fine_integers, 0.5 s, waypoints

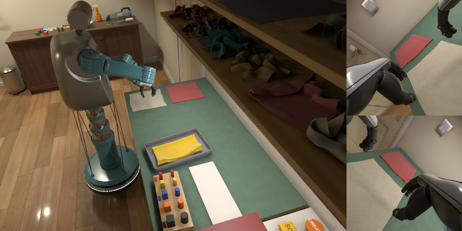R 378 -89 97, 0 0 -100, 100 -9 0, 50, tips 15 14 124, 21 79 125, 4 79 125. L 415 102 98, 0 0 -100, -98 19 0, 49, tips 15 -15 124, 21 -79 125, 4 -79 125. Base. Camera -10 -1548 1033, 29 74 -60, 91 -40 -6
37846,-8898,9744,23152,21216,-78,4963,1518,1436,12448,2138,7905,12520,377,7893,12534,41506,10151,9835,-19984,24217,-11,4947,1454,-1482,12422,2115,-7925,12528,409,-7934,12519,0,0,0

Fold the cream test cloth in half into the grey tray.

37811,-9144,1417,23336,21008,21,4945,1521,1416,12448,2132,7898,12516,380,7829,12529,41203,9923,1451,-19974,24226,-8,4946,1461,-1457,12422,2112,-7939,12527,412,-7941,12514,12,-21,-4
